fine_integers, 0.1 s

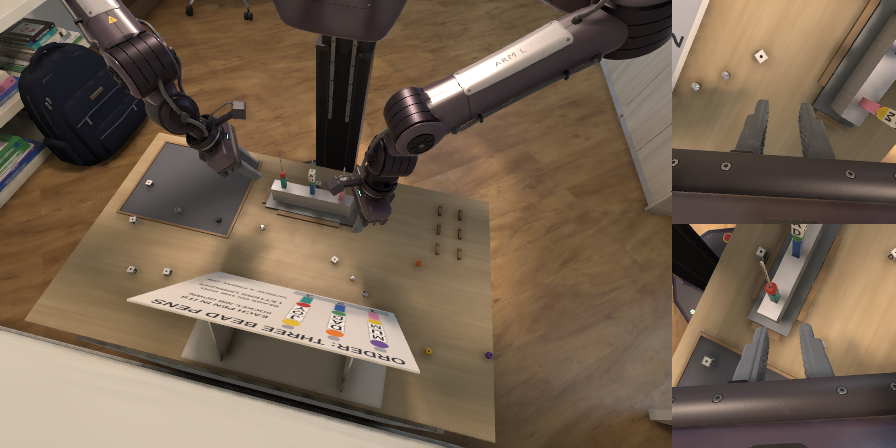R 379 -111 224, -25 43 -87, 87 50 0, 29. L 433 137 191, 5 -18 -98, -90 -43 3, 28. Base. Camera 799 142 786, -50 -7 -86, -22 97 5
37894,-11097,22448,-13301,-23099,-3585,2852,43342,13657,19122,25506,-16011,2095,2792,0,0,0

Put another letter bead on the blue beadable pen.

37901,-11096,22468,-13301,-23097,-3584,2852,44779,12793,17525,22583,-18550,2845,2792,-4,-18,1
